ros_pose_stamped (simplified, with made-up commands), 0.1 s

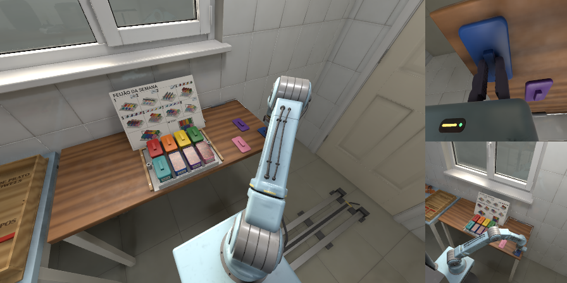R 475 -444 24, 0 1 -100, 0 100 1, 13. Base. Camera 11 148 660, 61 -32 -72, -46 -89 0
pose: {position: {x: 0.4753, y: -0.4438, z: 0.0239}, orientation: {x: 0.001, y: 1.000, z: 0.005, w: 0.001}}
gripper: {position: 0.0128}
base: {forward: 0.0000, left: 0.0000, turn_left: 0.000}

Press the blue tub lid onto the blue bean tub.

pose: {position: {x: 0.4751, y: -0.4398, z: 0.0275}, orientation: {x: 0.001, y: 1.000, z: 0.004, w: 0.001}}
gripper: {position: 0.0000}
base: {forward: 0.0000, left: 0.0002, turn_left: 0.000}
